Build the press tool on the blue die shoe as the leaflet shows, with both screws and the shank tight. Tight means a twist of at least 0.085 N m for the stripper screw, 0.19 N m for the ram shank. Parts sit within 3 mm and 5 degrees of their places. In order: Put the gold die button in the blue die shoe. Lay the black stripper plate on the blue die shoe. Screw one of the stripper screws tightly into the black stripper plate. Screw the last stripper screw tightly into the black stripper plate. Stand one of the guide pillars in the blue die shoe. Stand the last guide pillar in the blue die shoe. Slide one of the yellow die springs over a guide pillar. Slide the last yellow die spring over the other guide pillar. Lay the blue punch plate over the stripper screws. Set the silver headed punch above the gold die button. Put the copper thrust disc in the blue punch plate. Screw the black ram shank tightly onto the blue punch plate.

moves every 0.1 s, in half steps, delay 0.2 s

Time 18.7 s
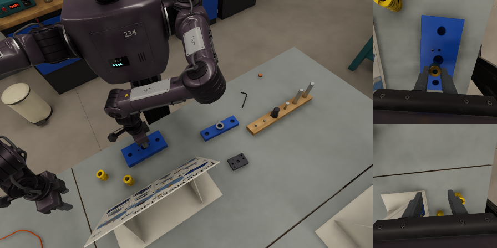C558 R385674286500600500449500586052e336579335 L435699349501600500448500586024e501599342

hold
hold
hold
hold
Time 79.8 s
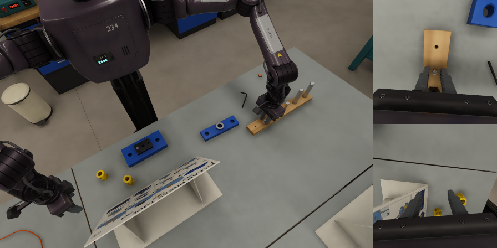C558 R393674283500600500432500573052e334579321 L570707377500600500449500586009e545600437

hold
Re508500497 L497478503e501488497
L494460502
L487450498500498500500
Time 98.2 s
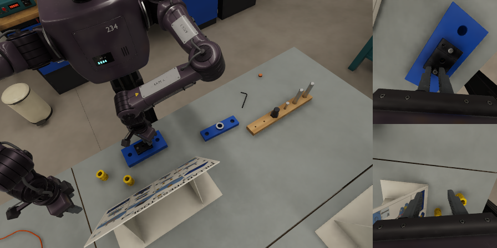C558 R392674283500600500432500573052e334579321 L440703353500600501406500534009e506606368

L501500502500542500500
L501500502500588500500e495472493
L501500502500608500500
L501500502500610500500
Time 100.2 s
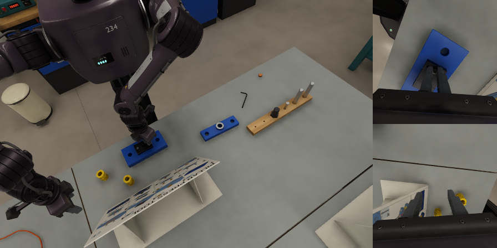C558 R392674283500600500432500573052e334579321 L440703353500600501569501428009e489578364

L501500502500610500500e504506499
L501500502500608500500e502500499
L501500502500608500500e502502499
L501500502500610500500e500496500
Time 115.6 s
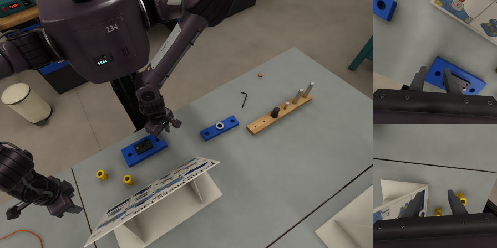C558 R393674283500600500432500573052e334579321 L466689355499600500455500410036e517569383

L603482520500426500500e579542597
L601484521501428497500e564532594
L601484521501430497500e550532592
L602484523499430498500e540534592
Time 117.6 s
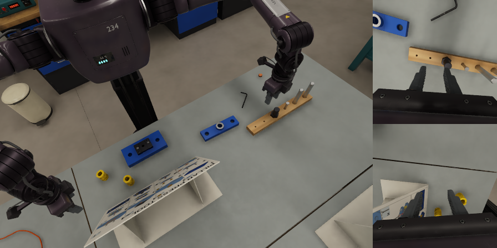C558 R393674283500600500432500573052e334579321 L577676385499600500569501572036e543592449

L590502544501414497500e505488460
L588504545501410497500
L577510542499410498500
L562516535499416498500
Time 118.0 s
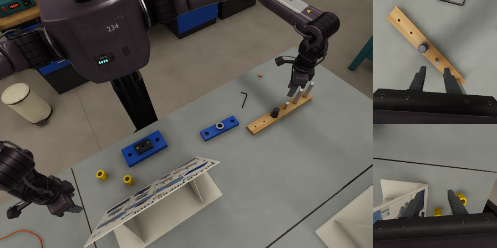C558 R393674283500600500432500573052e334579321 L598676395499600500511500599036e544590441

L538518523501434497500
L515516512501454497500
L502508506499476498500
hold
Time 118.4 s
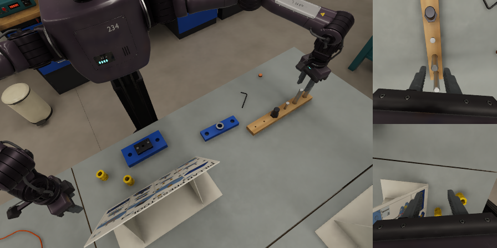C558 R393674283500600500432500573052e334579321 L610680401499600500455500589036e545594433

hold
hold
hold
hold
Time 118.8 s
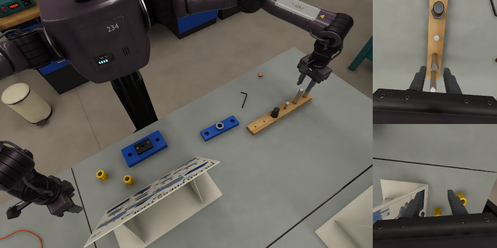C558 R393674283500600500432500573052e334579321 L610681402500600500449500586036e545594433

L494496500
L491496499
hold
hold
hold
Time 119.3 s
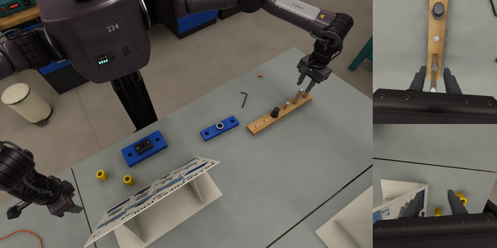C558 R393674283500600500432500573052e334579321 L610681401500600500449500586036e545594434

L498510501
L498524501
L498532501
L496532501
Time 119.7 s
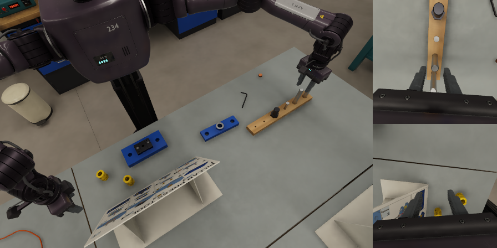C558 R393674283500600500432500573052e334579321 L610683401500600500449500586036e545595433

L496528501
L494522502500500500464
L496512501
hold
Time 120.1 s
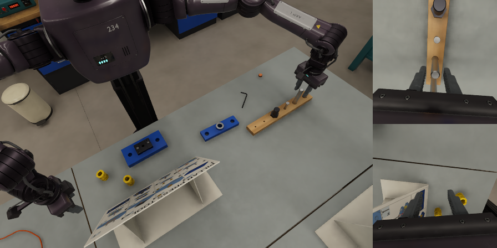C558 R393674283500600500432500573052e334579321 L610690401500600500449500586036e545598431

L496498501
hold
hold
hold
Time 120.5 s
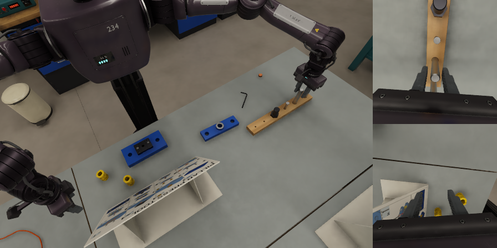C558 R393674283500600500432500573052e334579321 L610692401500600500449500586018e545599431

hold
hold
L496478501
L496458501
L496448501
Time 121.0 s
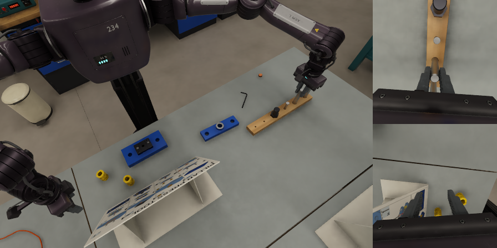C558 R393674283500600500432500573052e334579321 L610690401500600500450500586018e545598431

L494448502
L494446502
L490448497
L475454484
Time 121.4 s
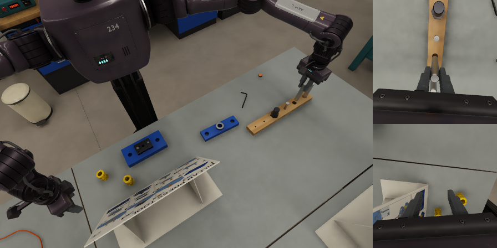C558 R393674283500600500432500573052e334579321 L610679401500600500450500586018e545594433

L456462465
L435470449
L420476437e497486516
L412480434e498484505
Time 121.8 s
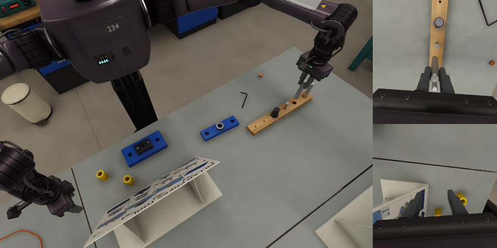C558 R393674283500600500432500573052e334579321 L602671394500600500449500586018e544591439

L411484434e499486496
L410488439e500486487
L408490440
L405492443
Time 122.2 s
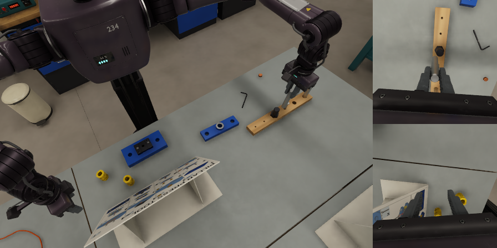C558 R393674283500600500432500573052e334579321 L583668379500600500450500586018e544588441

L404494445
L402494446e499484468
L401494449e497474461
L400494453e496476459
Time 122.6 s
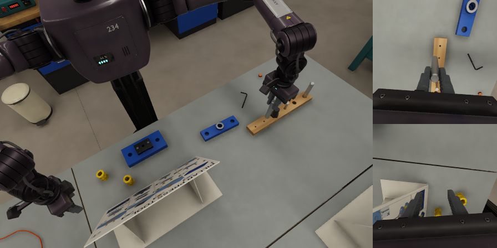C558 R393674283500600500432500573052e334579321 L562668367500600500449500586018e544586437

L399496456e496484453
L398498458e494486449
L398498460e489472445
L398500464e487476439
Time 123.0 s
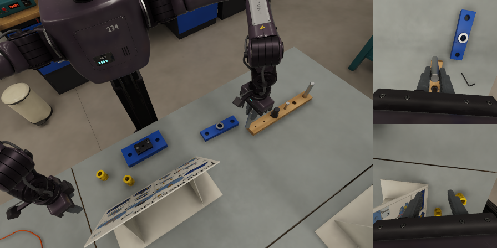C558 R393674283500600500432500573052e334579321 L540667356500600500449500586018e543582428

L397498467e484482438
L394500470
L394500472
L395502474
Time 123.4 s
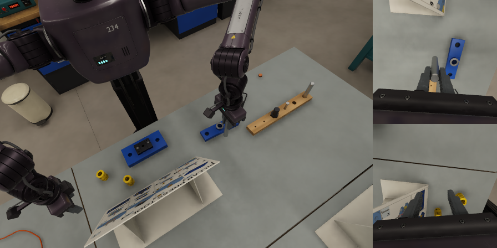C558 R393674283500600500432500573052e334579321 L517668349500600500449500586018e540577416

L394504478e470490430
L393502481e459476428
L392502484e452478426
L393504487e450492427
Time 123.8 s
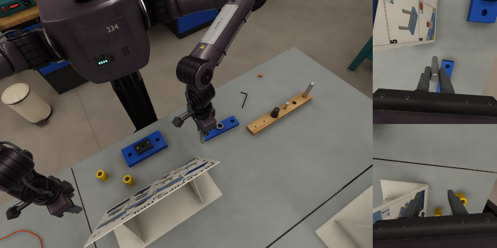C558 R393674283500600500432500573052e334579321 L494669343500600500449500586018e533575401

L394506489e449502429
L393506492e446504432
L394506494
L392508496
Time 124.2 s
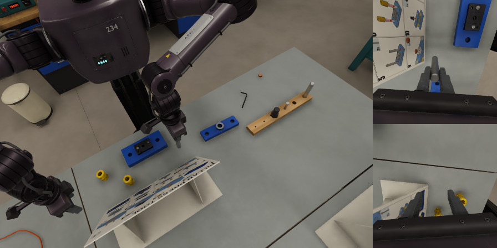C558 R392674283500600500432500573052e334579321 L470670340500600501449500586018e522574385

L393510498
L394512502
L393512504e420512450
L396516506e414514455
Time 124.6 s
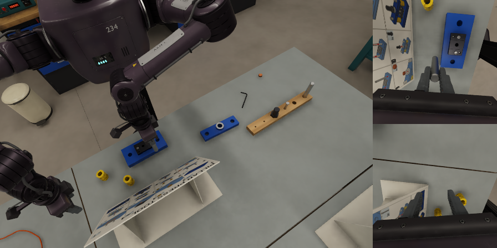C558 R392674283500600500432500573052e334579321 L446673339500600501449499586018e506577371

L399518509e418520461
L414524508e425524470
L432530507
L464534507
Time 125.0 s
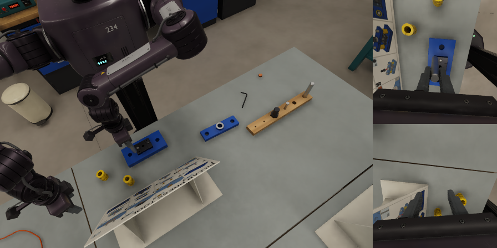C558 R392674283500600500432500573052e334579321 L424678340500600501449500586018e488581363

L491534503
L501520504
hold
hold
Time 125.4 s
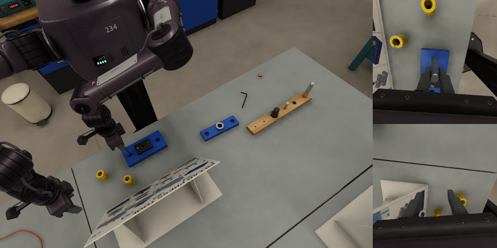C558 R393674283500600500432500573052e334579321 L419685340500600501449499586018e483585361

L501498502499498498500
L501498502
L501498504500500500500
hold
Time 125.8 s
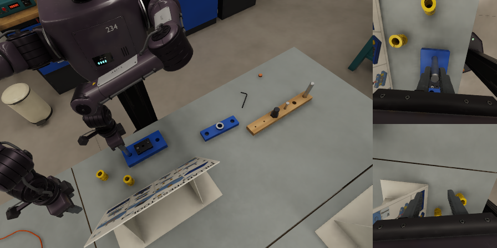C558 R392674283500600500432500573052e334579321 L419685340501600500449500586018e483586361

L503498503
L506500504498500501500
L506504504
L501506504
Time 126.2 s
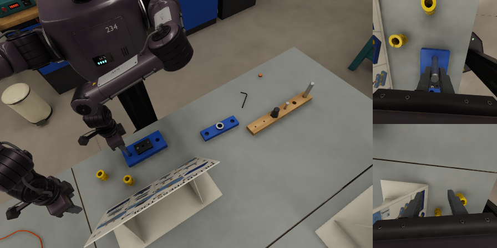C558 R392674283500600500432500573052e334579321 L420685340500600500449500586018e483586361

L499506503
L501506502
L501506502
L501508502
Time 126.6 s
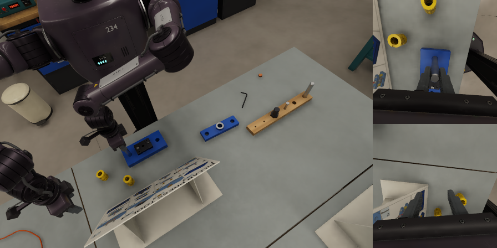C558 R392674283500600500432500573052e334579321 L420687340501600500449500586018e483587361

L501508502
L501508502
L501506502
L501506502
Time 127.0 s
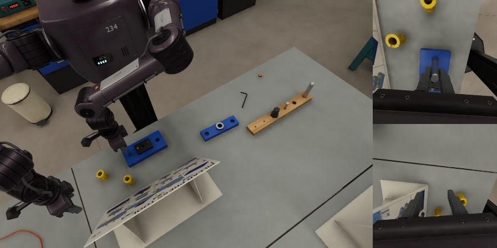C558 R392674283500600500432500573052e334579321 L420690340500600500449500586018e483588360

L501506502
L501508502498500501513
hold
hold
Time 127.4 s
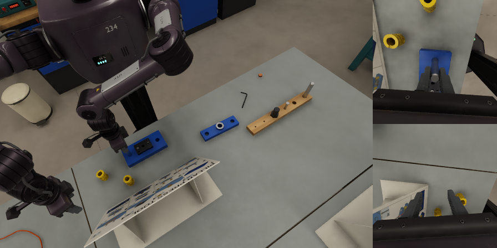C558 R392674283500600500432500573052e334579321 L420691340500600500449500586018e483589360

hold
hold
hold
hold
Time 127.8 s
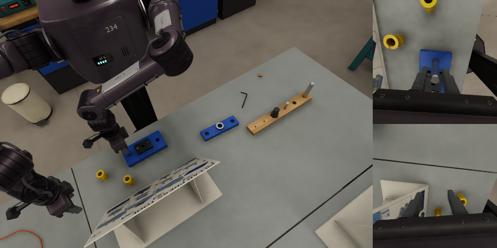C558 R392674283500600500432500573052e334579321 L420692340500600500449500586031e483589360

hold
L503500503
L506500504
hold
L504498505
hold
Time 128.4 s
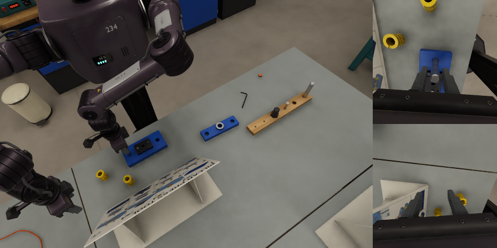C558 R392674283500600500432500573052e334579321 L420692341500600500449500586031e483589360

hold
L501486502
L501472502
L501462502
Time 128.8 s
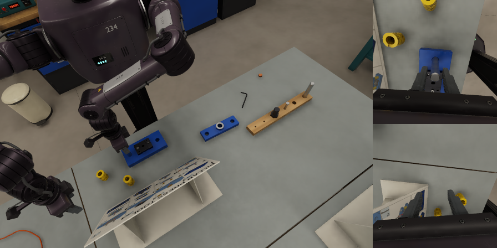C558 R392674283500600500432500573052e334579321 L420691341500600500449500586031e484589360

L499458504e504472505
L499462504
L501472504
L501486504
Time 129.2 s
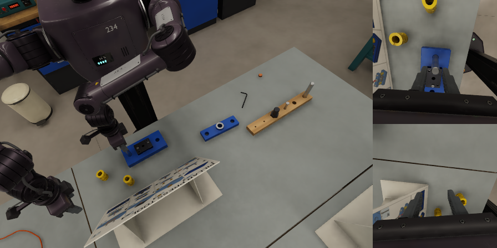C558 R392674283500600500432500573052e334579321 L420683341500600499449501586031e485584361

L501494502
hold
hold
L501500504 B500501500
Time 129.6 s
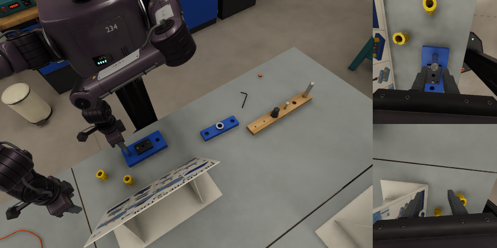C558 R392674283500600500432500573052e334579321 L420681341500600500449500586031e485583362

B497509500
B492523500
B487535500
B486538501
